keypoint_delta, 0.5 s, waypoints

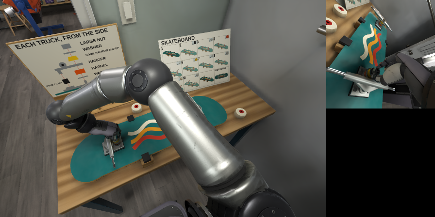R -188 509 262, 0 100 0, 100 0 4, 9, tips 15 24 104, 14 55 106, 5 38 53, -8 36 47. Base. Head -25 52. Camera 635, 0 79 62, 100 0 0

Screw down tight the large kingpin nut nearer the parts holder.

R500500500516500471483500534t498496500i499504499m500499508r500498508 B500500500
